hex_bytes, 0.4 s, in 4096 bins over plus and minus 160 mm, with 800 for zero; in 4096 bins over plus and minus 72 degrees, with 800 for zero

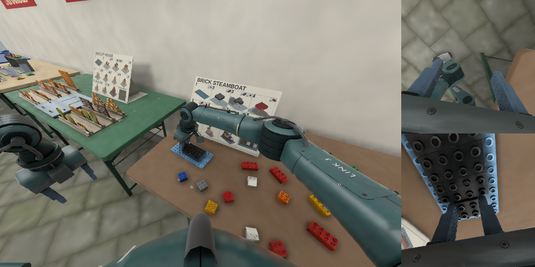R -80 458 463, -20 97 15, -59 0 -81, 31. L -366 377 204, 0 100 0, 52 0 86, 73. Base. Head 0 40. Camera 1260, 0 64 77, 100 0 0

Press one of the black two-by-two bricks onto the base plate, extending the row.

7F58027D8800800800D02800800800800800800572800800800800800
